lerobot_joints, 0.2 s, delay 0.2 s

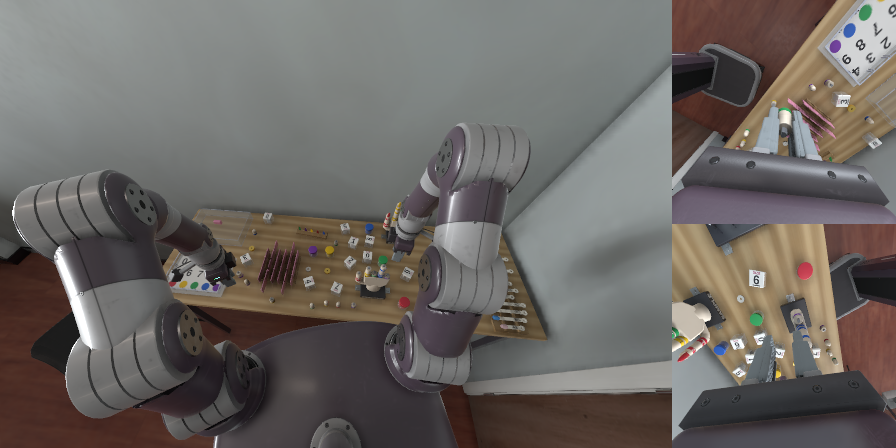R joints 16 24 8 126 1 21 -84, 359 -269 251, -1 1 -100, -92 39 1, 26. L joints 16 10 33 114 -2 22 -89, 352 272 247, 1 1 -100, 97 25 1, 18. Torso joints 814. Base. Camera 16 -11 902, 60 -9 -79, -15 -99 0
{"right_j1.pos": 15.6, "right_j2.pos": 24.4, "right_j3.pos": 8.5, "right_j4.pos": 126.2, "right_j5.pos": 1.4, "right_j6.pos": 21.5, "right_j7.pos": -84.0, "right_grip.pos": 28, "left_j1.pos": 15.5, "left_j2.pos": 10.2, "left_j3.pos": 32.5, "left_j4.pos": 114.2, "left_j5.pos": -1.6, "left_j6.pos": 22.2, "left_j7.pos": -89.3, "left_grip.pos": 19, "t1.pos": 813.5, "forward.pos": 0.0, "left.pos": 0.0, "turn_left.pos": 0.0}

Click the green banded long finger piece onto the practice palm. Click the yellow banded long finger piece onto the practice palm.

{"right_j1.pos": 29.2, "right_j2.pos": 39.3, "right_j3.pos": 12.2, "right_j4.pos": 115.4, "right_j5.pos": 0.7, "right_j6.pos": 13.3, "right_j7.pos": -74.3, "right_grip.pos": 28, "left_j1.pos": 0.1, "left_j2.pos": -7.9, "left_j3.pos": 27.0, "left_j4.pos": 127.5, "left_j5.pos": -0.7, "left_j6.pos": 33.4, "left_j7.pos": -74.9, "left_grip.pos": 0, "t1.pos": 816.5, "forward.pos": 0.0, "left.pos": 0.0, "turn_left.pos": 0.0}
